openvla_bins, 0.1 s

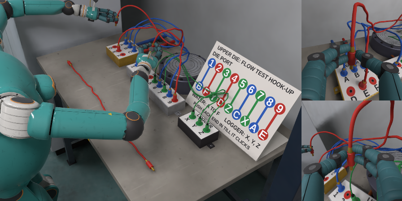R 11 -239 1469, 23 -67 70, 94 33 0, 8, tips 0 -16 144, 12 8 146, -12 11 146. L -179 -417 1688, 95 15 27, 12 61 -78, 8, tips 0 14 144, 12 -10 145, -12 -13 146. Base. Camera 1830, 0 -77 -64

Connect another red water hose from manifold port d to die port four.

124 140 135 126 149 139 0 128 128 128 128 128 128 128 128 128 123 140 134 131 123 116 0 128 128 128 128 128 128 128 128 128 128 128 128
